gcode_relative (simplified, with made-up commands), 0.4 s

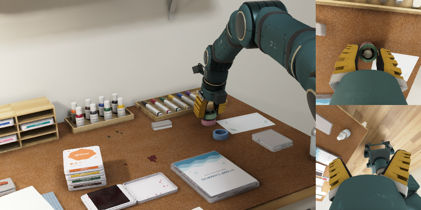R 504 100 250, 0 0 -100, 0 -100 0, 87. L 692 539 41, 24 21 -95, 64 -77 0, 40. Camera -639 235 613, 88 31 -37, 31 -95 -5

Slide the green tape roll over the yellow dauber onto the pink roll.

T2 G91 G1 X-0.5 Y0.4 Z-5.5 A0.2 B-0.3 C0.0 S64.6
